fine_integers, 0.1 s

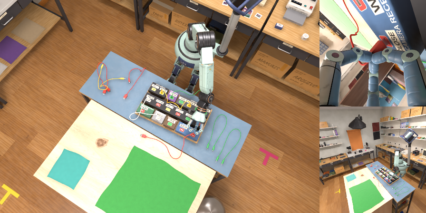R 581 330 89, 80 16 -58, -38 88 -28, 0, tips 0 -8 134, 6 3 131, -7 6 135. Base. Camera 1095 351 1626, -34 -18 -92, -52 85 2
58148,33001,8890,-5991,21107,-844,0,0,-824,13390,589,288,13057,-668,624,13467,0,0,0

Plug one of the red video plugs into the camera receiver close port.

58150,33007,7225,-6049,21252,-860,0,0,587,12400,-434,-251,12225,1064,-558,11880,-13,3,-1
